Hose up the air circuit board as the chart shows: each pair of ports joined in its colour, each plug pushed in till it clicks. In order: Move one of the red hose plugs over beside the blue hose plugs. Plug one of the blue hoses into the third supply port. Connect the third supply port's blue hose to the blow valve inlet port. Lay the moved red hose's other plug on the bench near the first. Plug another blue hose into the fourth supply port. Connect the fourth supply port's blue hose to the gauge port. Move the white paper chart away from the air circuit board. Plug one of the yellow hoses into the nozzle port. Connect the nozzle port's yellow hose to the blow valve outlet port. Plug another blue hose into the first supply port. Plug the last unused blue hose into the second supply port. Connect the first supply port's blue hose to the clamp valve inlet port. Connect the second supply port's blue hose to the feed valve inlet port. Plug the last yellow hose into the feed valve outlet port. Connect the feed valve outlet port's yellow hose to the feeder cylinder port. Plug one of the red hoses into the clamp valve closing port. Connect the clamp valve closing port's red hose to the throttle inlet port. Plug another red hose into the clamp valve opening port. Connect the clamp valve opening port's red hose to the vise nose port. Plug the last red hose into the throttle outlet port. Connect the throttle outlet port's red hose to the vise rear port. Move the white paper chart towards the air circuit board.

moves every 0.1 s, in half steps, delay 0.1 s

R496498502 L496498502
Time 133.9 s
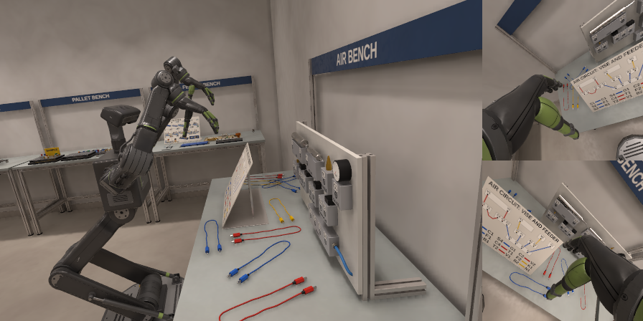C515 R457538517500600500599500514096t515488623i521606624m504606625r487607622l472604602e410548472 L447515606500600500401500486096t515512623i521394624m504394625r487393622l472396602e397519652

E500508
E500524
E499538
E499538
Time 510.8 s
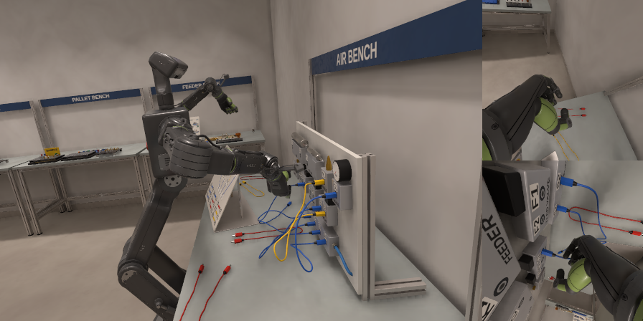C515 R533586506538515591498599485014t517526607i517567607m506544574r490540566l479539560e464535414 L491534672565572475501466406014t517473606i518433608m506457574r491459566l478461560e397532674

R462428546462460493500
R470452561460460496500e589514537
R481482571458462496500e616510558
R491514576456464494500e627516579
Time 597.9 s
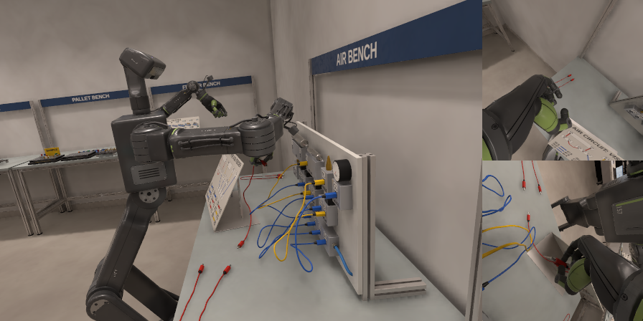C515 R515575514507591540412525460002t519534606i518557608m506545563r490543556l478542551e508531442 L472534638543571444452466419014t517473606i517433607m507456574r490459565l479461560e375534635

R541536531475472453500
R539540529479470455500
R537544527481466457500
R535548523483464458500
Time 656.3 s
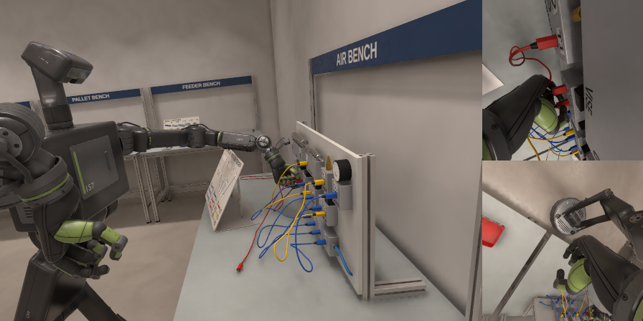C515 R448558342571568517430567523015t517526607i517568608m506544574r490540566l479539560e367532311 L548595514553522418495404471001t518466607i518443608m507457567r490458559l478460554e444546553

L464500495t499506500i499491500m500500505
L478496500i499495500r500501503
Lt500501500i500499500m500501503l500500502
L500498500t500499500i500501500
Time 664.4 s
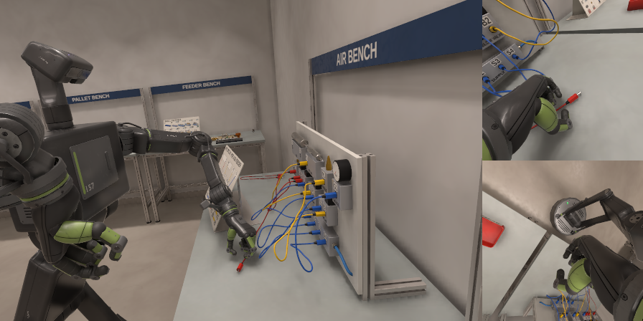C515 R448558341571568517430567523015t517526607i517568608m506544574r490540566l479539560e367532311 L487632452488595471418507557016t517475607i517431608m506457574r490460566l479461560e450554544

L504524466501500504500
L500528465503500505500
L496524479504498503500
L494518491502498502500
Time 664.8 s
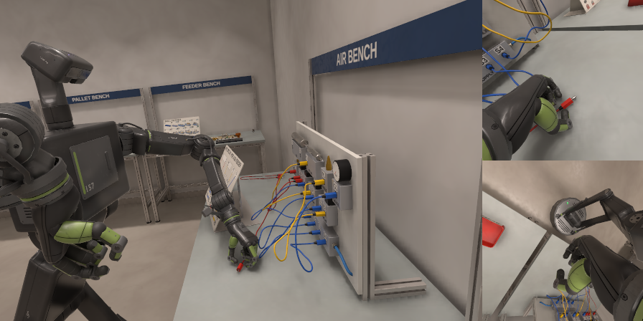C515 R448558341571568517430567523015t517526607i517568608m506544574r490540566l479539560e367532311 L487638446485595473417503556016t517475607i517431608m506457574r490460566l479461560e453558537

L496514497
L497510504
hold
Lt499500501
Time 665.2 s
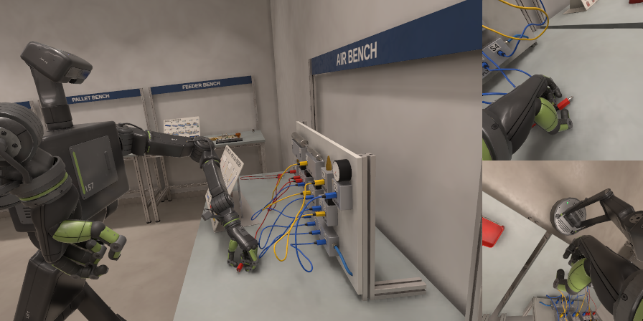C515 R448558341571568517430567523015t517526607i517568608m506544574r490540566l479539560e367532311 L487638445484595473417503556016t518475606i517431607m506457574r490460566l479461560e453558536

hold
Lt499496501i500504501
Lt500496501
L497506504i501505501
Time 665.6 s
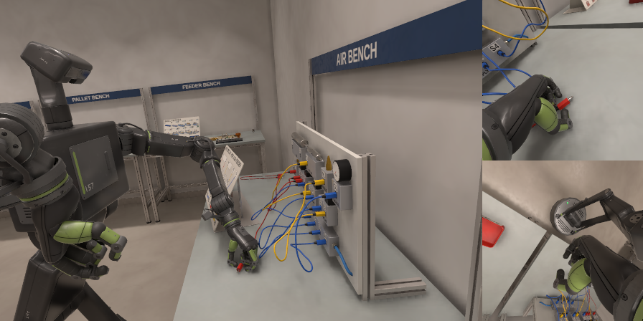C515 R448558341571568517430567523015t517526607i517568608m506544574r490540566l479539560e367532311 L487638445484595473417502556013t518473606i517434608m506457574r490460566l479461560e453558536

Lt500497501i501505500
Li500505500
L497506504t499498500i500505500
Lt499503500i500505500
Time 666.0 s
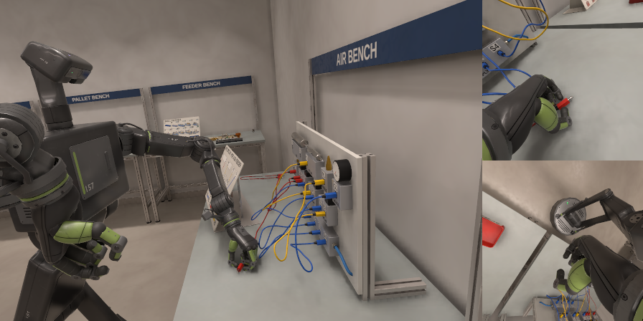C515 R448558341571568517430567523015t517526607i517568608m506544574r490540566l479539560e367532311 L487638445484595473417502556008t518471606i518439608m506457574r490460566l479461560e453558536

L497500504i501505500
L497494504t499503501i501505501
L497484504i500505500
L497474504i500505500
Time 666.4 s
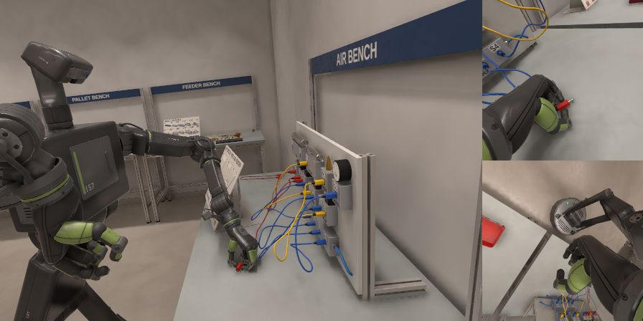C515 R448558341571568517430567523015t517526607i517568608m506544574r490540566l479539560e367532311 L487637445484595473417502556008t517474606i519445608m506457574r490460566l479461560e453558537

L497468504i501505499
L500470502i501505499
L500482502i501505499
L500492502t501491497i501507496m500500498r500500499l500499499
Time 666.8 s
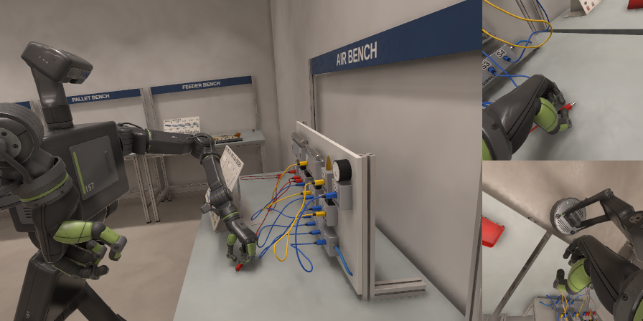C515 R448558341571568517430567523015t517526607i517568608m506544574r490540566l479539560e367532311 L487632445485595473417503556005t517474607i520451607m507457574r490460566l479461560e453554538

Lt500495500i499498501m499500500r499500500l500499500
Lt500496500i499496501
Lt500497501m500500501
Lt500496500
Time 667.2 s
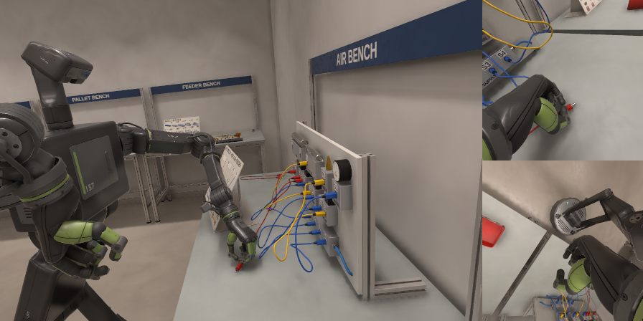C515 R448558341571568517430567523015t517526607i517568608m506544574r490540566l479539560e367532311 L487632445484595473417502556000t518468606i519450607m506457574r490460566l478460560e453554538

L499498504t500501500i498488500
L506498522t500509500i498482500
L511500537
L510500532t499507500
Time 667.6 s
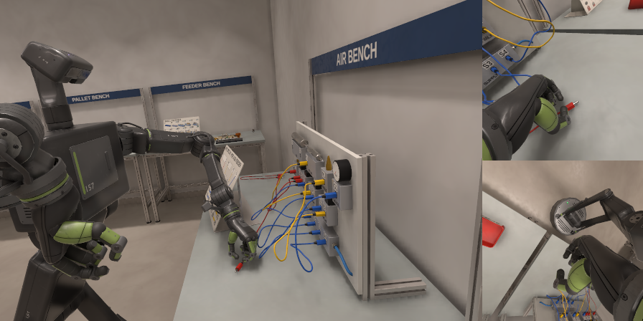C515 R448558341571568517430567523015t517526607i517568608m506544574r490540566l479539560e367532311 L488632449484595473417502556012t518473606i518434607m506457574r490460566l478460560e453553540

L503498515
hold
L498498502
hold
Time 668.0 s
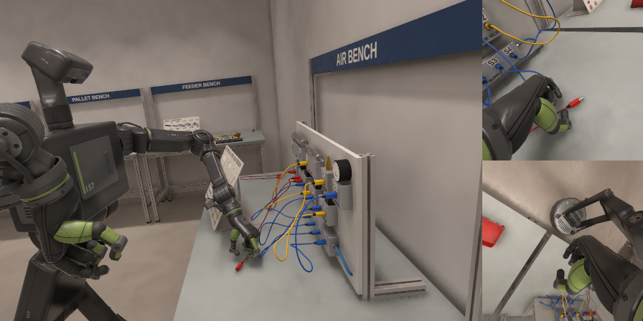C515 R448558341571568517430567523015t517526607i517568608m506544574r490540566l479539560e367532311 L489632451484595473417503556016t517475606i517432607m506457574r490460566l478460560e452552541

hold
hold
L494510489t501499500
L488520477
L486524475t500499500
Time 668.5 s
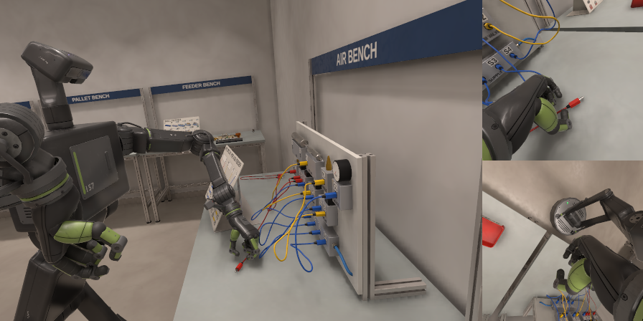C515 R448558341571568517430567523015t517526607i517568608m506544574r490540566l479539560e367532311 L488634449484595473417502556016t517475606i517431607m506457574r490460566l478460560e453555539

L489524482
L494520491500500498500
L496514497
L498508502
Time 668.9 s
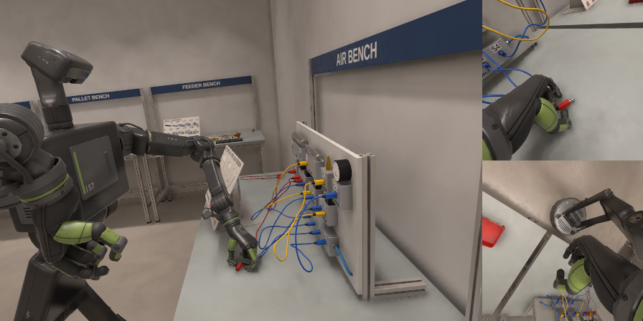C515 R448558341571568517430567523015t517526607i517568608m506544574r490540566l479539560e367532311 L487638445485595473417503556015t517474606i517431607m506457574r490460566l478460560e453559537

hold
hold
Lt500496501i500505500
hold
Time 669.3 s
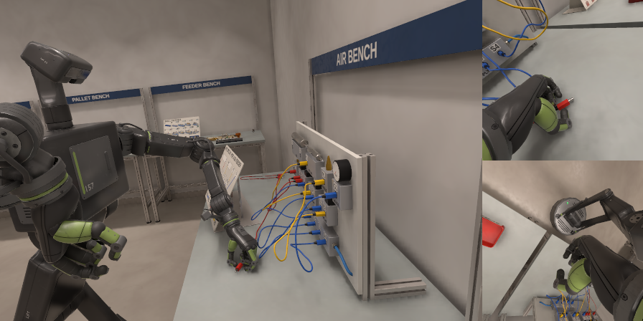C515 R448558341571568517430567523015t517526607i517568608m506544574r490540566l479539560e367532311 L487638445485595473417503556015t517474605i517432607m506457574r490460566l478460560e453559537

hold
Li500504500
Lt500498501i501504500
Lt500498501i501504500
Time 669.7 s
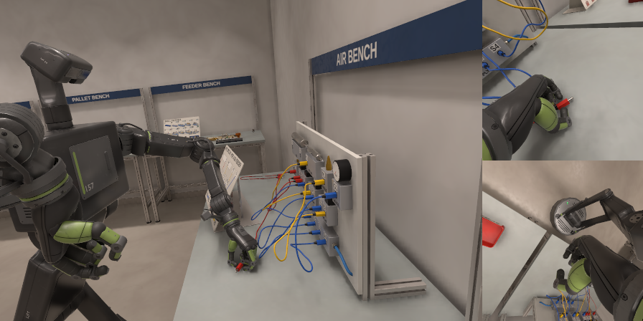C515 R448558341571568517430567523015t517526607i517568608m506544574r490540566l479539560e367532311 L486638445485595473417503556009t518471605i518437607m506457574r490460566l478460560e453559537

Lt500497501i501504500
L497500504t500497501i500504501e505492497
L497492504i500504500e504488499
L500484502t500494497i501506496m500500499r501500499l501500499e502490502
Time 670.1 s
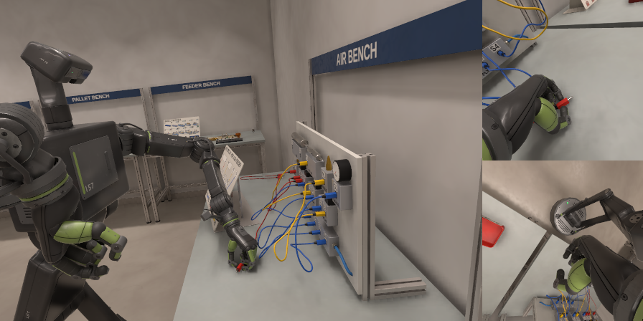C515 R448558341571568517430567523015t517526607i517568608m506544574r490540566l479539560e367532311 L486638445485595473417503556004t518468606i518441608m506457574r490460566l478460560e453558537

L500476502500500500500t501486492i503513491m500500497r501500497l501500497
L497468504t501487493i502511493
L497468504t501490496i502508497m500500497r500500497
L498480502m500500497r500500497l500500498
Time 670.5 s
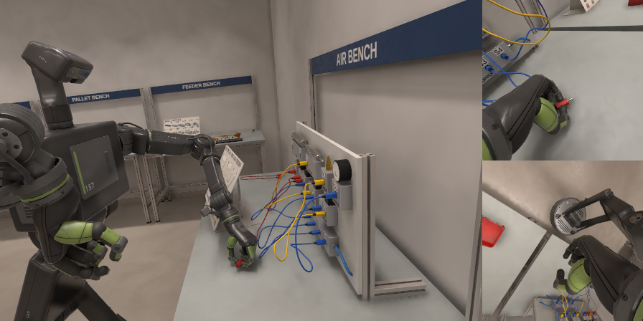C515 R448558341571568517430567523015t517526607i517568608m506544574r490540566l479539560e366532311 L486633445485595473417503556001t518466605i519443606m506457572r491460563l479460557e453554538

Lm500500497l500500498
Li501509496m500500497r500500497l500500498
Lm500500497r500500497l500499498
hold
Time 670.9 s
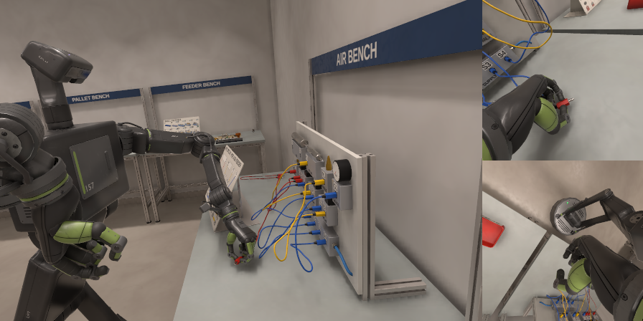C515 R448558341571568517430567523015t517526607i517568608m506544574r490540566l479539560e366532311 L486632445485595473417502556001t518466606i520443607m506457568r491460560l479460555e453554538

L498494502500498500500t501491495i500508496m500500497r499499497l500499498
L495476503500492502500t501493496i500506497m500500497l500499498
L491454506499482504500t501494497i500505498
L481426513499468506500t501495497i501504498m500499498r500499499l500499498
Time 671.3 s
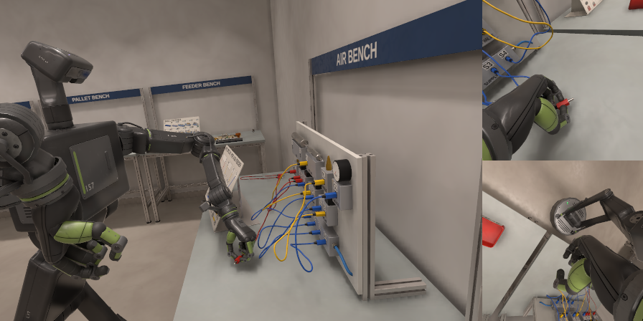C515 R448558341571568517430567523015t517526607i517568608m506544574r490540566l479539560e366532311 L486629446485595473415502553001t518466606i519443607m506457564r490459557l478459552e453553540

L472406519497456507500t500496497i500503498
L475400526496450509500i500504498r500498499
L480402531494448511500t500495497
L489404535493446513500i501506497m500499500
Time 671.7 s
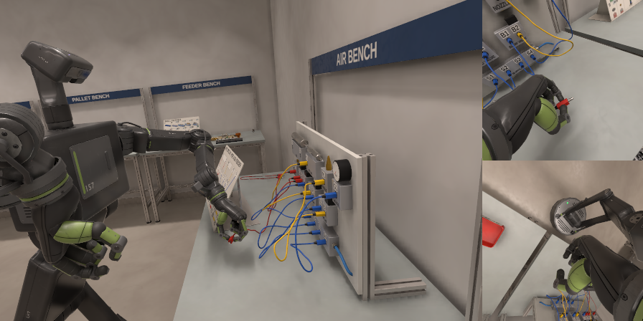C515 R448558341571568517430567523015t517526607i517568608m506544574r490540566l479539560e366532311 L481609450489593465403497523002t518466606i518442608m506456563r490458556l478458551e448549547

L499410538493446513500i501507496e494462519
L508414544491448513500t500494497e493456517
L515418548489448514500
L524424554489448514500
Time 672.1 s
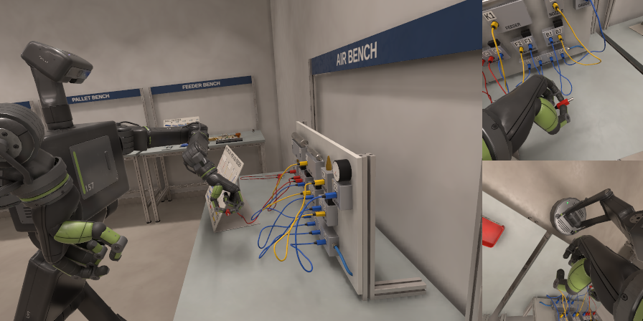C515 R448558341571568517430567523015t517526607i517568608m506544574r490540566l479539560e367532311 L482590458496590456402488484002t518466606i518442608m506455563r490457556l478458551e446541552

L534430557489448514500
L543436561487448514500
L551442565485448513500
L558452570486450511500t501496498i501505497
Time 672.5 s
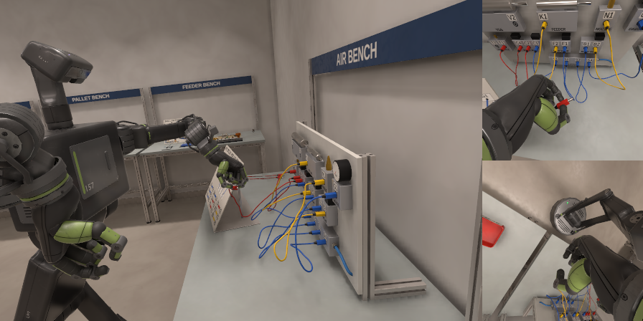C515 R448558341571568517430567523015t517526607i517568608m506544574r490540566l479539560e367532311 L490576470506585448417475450002t518466606i518442608m506455563r490457556l478458551e443535556

L563462573486450510500t501498499i501503499
L565472574486452510500t500499499m500501501r500500501l501501501
L569478574484452507500m500501502l501501502
L572488573486454508500r500501502
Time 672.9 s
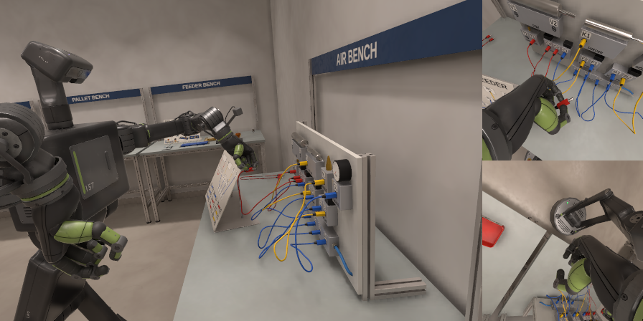C515 R448558341571568517430567523015t517526607i517568608m506544574r490540566l479539560e367532311 L504568485520579442442462428002t518466606i519442608m506455563r490457556l478459551e440534558

L574496573487456506500i500503498m500500502
L574504571487458504500
L574510569489458504500t500498499e514498490
L575516567489460504500i500504498m500500499r500499499
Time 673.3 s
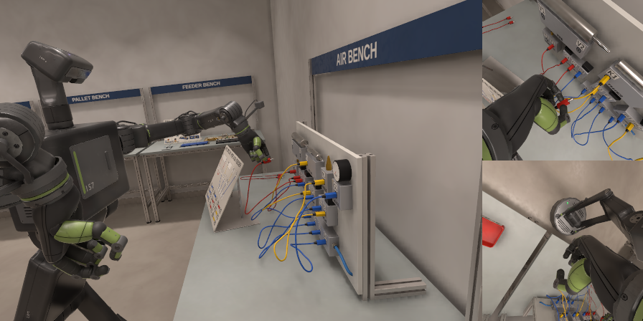C515 R448558341571568517430567523015t517526607i517568608m506544574r490540566l479539560e367532311 L521568500535575443469452418002t518466606i518442608m506456566r490458558l479459552e441534557

L575516563489460502500t500497498i501505497m500500498l500499499
L566518549492466500500t500496498i501506497r500499498
L554514535494472499500t500495498
L539510522494480499500t500495497m500499499l500500499
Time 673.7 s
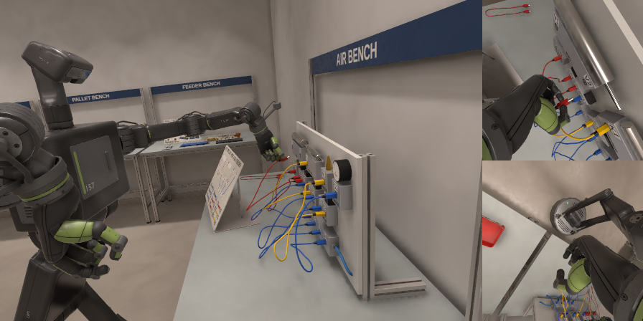C515 R448558342571568517430567523015t517526607i517568608m506544574r490540566l479539560e367532311 L537572513547571448492445417002t518466606i518442608m506456564r490457557l478458552e447535552

L524504511496488499500t501493497i502508496
L511500504498494498500t500495498i501506498
L506498501500496498500t500497499i500504499
Li500504498m500501501r500500501l501501501
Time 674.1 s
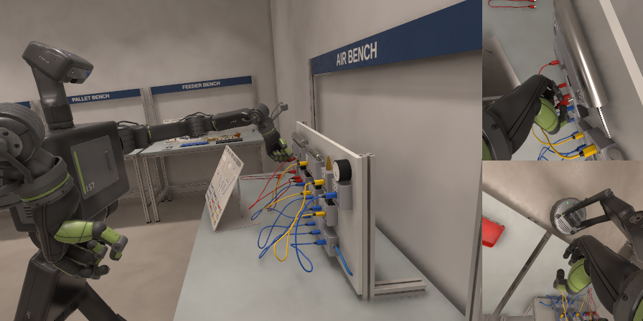C515 R448558341571568517430567523015t517526607i517568608m506544574r490540566l479539560e366532311 L543573515552570451499443418002t518466606i519443608m506455563r490457556l478458551e449536549

Lm500501502l501501502
L498498502r500501502
hold
hold
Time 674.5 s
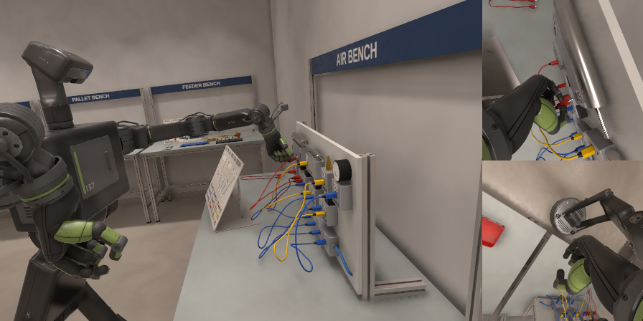C515 R448558341571568517430567523015t517526607i517568608m506544574r490540566l479539560e366532311 L543573515552570451499443418002t518466606i518443608m506456565r490458558l479459553e449536549

hold
L500498502
L502500502
L504500501
L506500501
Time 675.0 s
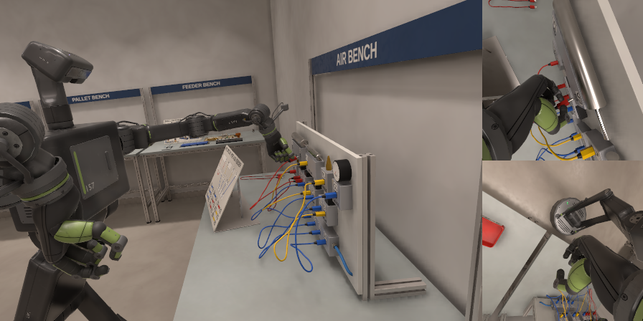C515 R448558341571568517430567523015t517526607i517568608m506544574r490540566l479539560e366532311 L544573515552570451499443418002t518466606i518443608m506456565r490458558l479459553e449536549

L506498501
L504496503
L504496503
L508496502t501496498m500500501
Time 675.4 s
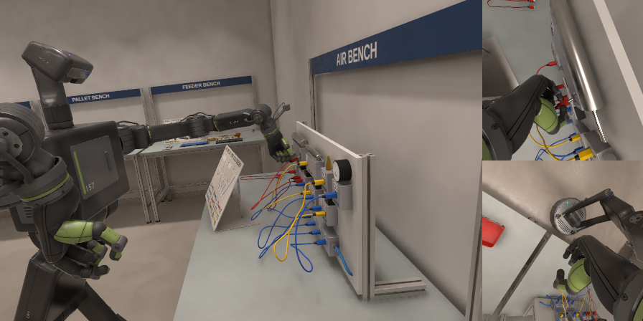C515 R448558341571568517430567523015t517526607i517568608m506544574r490540566l479539560e366532311 L545573515552570451499443418002t517466606i518443608m506456565r490458558l479459553e450536548

L506496503i501505497m500500499r500499499
L504494503t501495498i501506497l500499499
L501492504t502494497i502507496r499499498
L499490506t502493497m500499499l500499499
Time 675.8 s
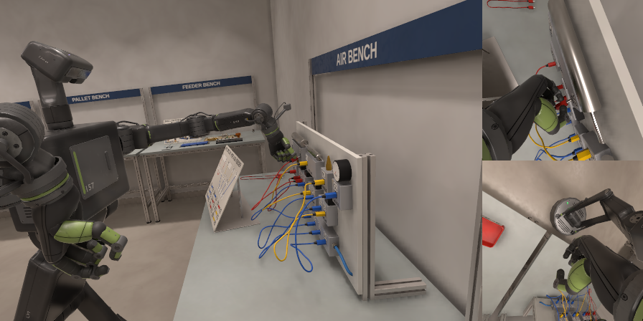C515 R448558341571568517430567523015t517526607i517568608m506544574r490540566l479539560e367532311 L546573515552570451499443418002t517466606i518442608m506456564r490457557l478459552e450536547

L498488508i502508496l500500499
L498488508t501495498i500505497m500500499
Lt501496498
Lt502495498
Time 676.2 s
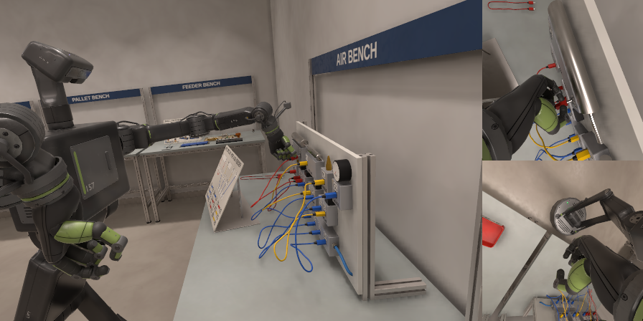C515 R448558341571568517430567523015t517526607i517568608m506544574r490540566l479539560e366532311 L546571516552570451499443418002t517466606i518443608m506455563r489457556l478458551e450535548

Lt502494497i501506496
Lt502493497i502507496
Lt502493496
hold
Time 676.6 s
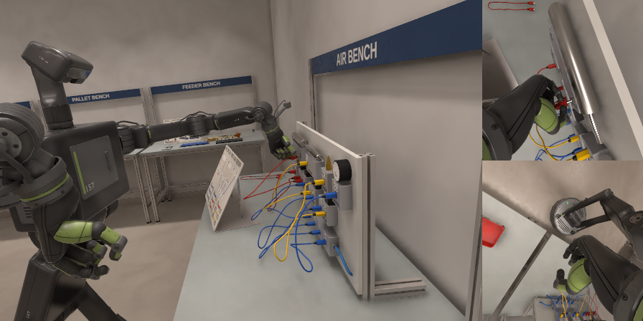C515 R448558341571568517430567523015t517526607i517568608m506544574r490540566l479539560e366532311 L546571517552570451499443418002t517466606i519443609m506455563r489457556l478458551e450535548

hold
hold
hold
hold
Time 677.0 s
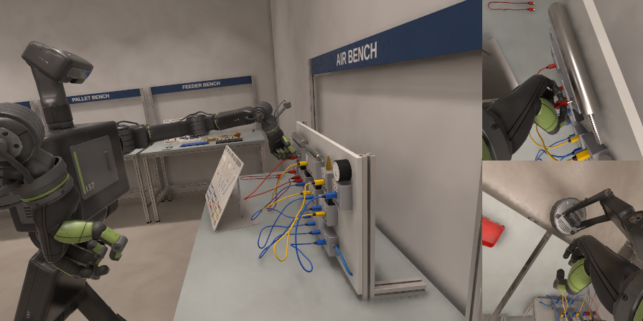C515 R448558341571568517430567523015t517526607i517568608m506544574r490540566l479539560e366532311 L546571517552570451499443418002t517466606i519442609m506455563r489457556l478458551e450535548

hold
hold
L500494502t503487493i502513492m500500501l500500501
L500492502t503480487i503519486r500500501
L504492501t504477485i505521484r501500500
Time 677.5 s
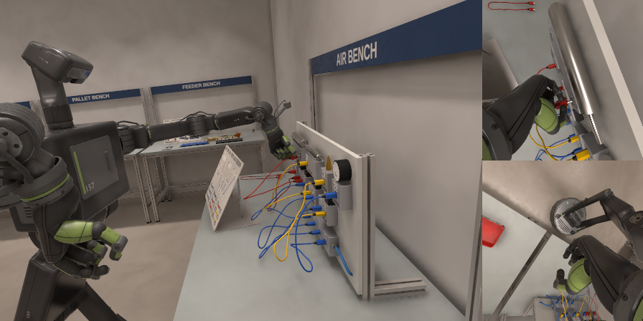C515 R448558341571568517430567523015t517526607i517568608m506544574r490540566l479539560e366532311 L546571517552570451499443418002t517466606i518443608m506455563r489457556l478458551e450535547

L510492502r500500499l501500500
L514492501t504477485i505522484m500500499l501500499
L516492501
L516492501
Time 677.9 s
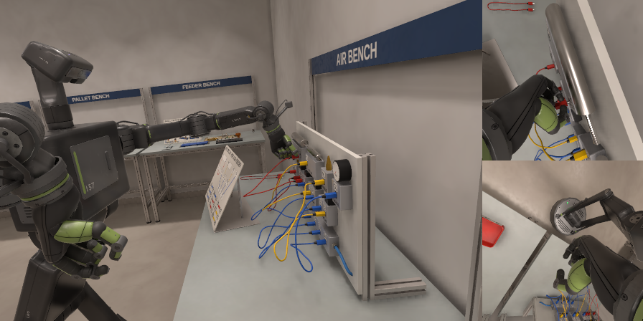C515 R448558341571568517430567523015t517526607i517568608m506544574r490540566l479539560e367532311 L547571517552570451500443418002t517466607i518442609m506455563r490457556l478458551e452535545

L516492501
L516492501
L512494500
hold
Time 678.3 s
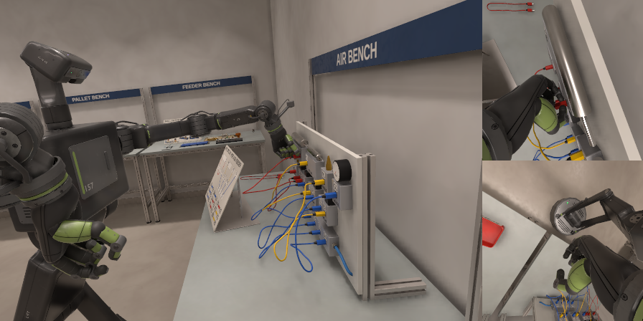C515 R448558341571568517430567523015t517526607i517568608m506544574r490540566l479539560e367532311 L549571517552570451500443418002t516466607i518442609m506455563r490457556l478458551e453535544

hold
hold
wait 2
L504496499t503487493i502512493
L498500500t501500500i500501500
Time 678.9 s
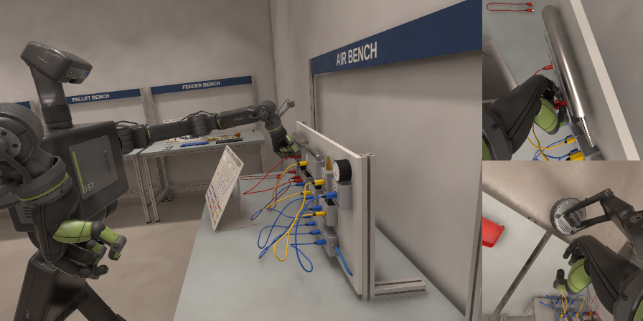C515 R448558341571568517430567523015t517526607i517568608m506544574r490540566l479539560e367532311 L549571517552570451500443418002t516466607i518442609m506455563r490457556l478458551e453535544

L484502499t500502500i500498500
L470506496t500504500i500496500
L460506494t499507500i499491500m500501503r500501502l500501501
L462502499t500507500i499492499m500501506r501503503l501503503
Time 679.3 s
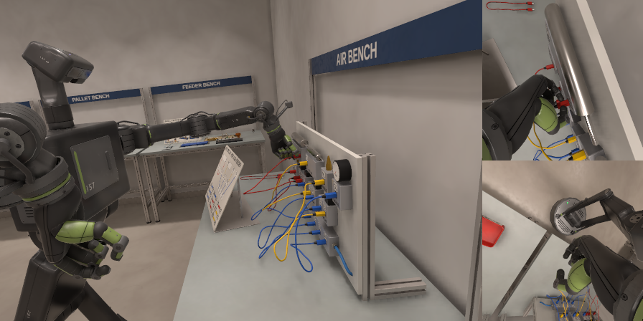C515 R448558341571568517430567523015t517526607i517568608m506544574r490540566l479539560e366532311 L546572516552570451499443418006t516469607i518440609m506455563r490457556l478458551e450536549

L475498501t501503499i499496499m500500507r500502506l501502505
Lt501499499m500500506r500501504l500501503
Li500501500m500500505r500500503l500500502
L500500500i500501500m500500504r500500502l500499503
